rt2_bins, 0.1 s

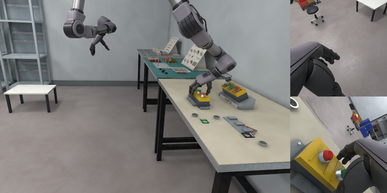R 242 -455 858, 25 23 -94, -64 77 1, 75, tips 15 3 125, 25 93 125, 5 93 126, -11 40 65, -27 38 58. L 251 345 1023, 40 -8 -92, 49 -82 28, 96, tips 15 12 123, 26 -105 124, 5 -106 125, -16 -106 122, -40 -102 103. Base. Camera -839 -770 1211, 79 51 -34, 55 -83 4

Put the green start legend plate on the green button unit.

0 128 128 128 128 128 128 62 128 128 128 128 128 128 128 128 128 128 128 128 128 128 128 128 128 128 128 128 128 0 128 128 128 128 128 128 128 128 128 128 128 128 128 128 128 128 128 128
